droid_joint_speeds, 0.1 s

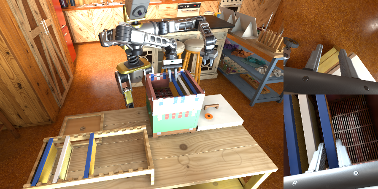R joints 111 -1 -111 95 78 -82 116, 466 31 298, 51 -19 -84, -34 -94 1, 23. L joints 104 79 -112 112 77 -98 -37, 350 444 246, -12 33 -94, 94 35 1, 36. Torso joints 439. Base. Camera 1100 -482 821, -71 34 -62, 46 89 -4

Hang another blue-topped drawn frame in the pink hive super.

[-0.01, 0.00, 0.01, -0.03, 0.03, 0.00, -0.04, 0.70, 0.00, -0.01, 0.00, 0.00, 0.00, 0.00, 0.00, 0.67, 0.000, 0.000, 0.000, 0.00]
